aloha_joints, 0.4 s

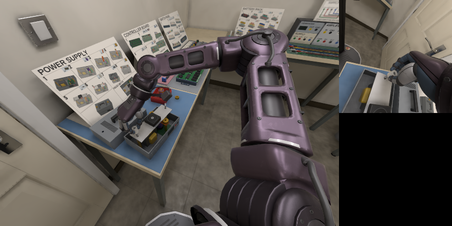R joints 118 48 -118 112 135 -52 -54, 408 -79 136, 0 0 -100, -16 99 0, 11, tips 13 27 104, 20 50 105, 6 51 106, -8 36 47, -18 35 43. Torso joints 600. Base. Head -31 46. Camera 120 -44 482, 60 -36 -72, -51 -86 0
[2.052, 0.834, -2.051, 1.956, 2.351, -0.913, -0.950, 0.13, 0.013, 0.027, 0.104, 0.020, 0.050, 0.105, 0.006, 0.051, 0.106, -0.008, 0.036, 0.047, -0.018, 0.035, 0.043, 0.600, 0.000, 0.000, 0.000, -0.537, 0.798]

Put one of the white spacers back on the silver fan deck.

[2.017, 0.825, -2.095, 1.964, 2.326, -0.851, -0.977, 0.00, 0.013, 0.038, 0.101, 0.019, 0.046, 0.104, 0.005, 0.045, 0.103, -0.008, 0.036, 0.047, -0.018, 0.034, 0.043, 0.599, 0.000, 0.000, 0.000, -0.537, 0.798]
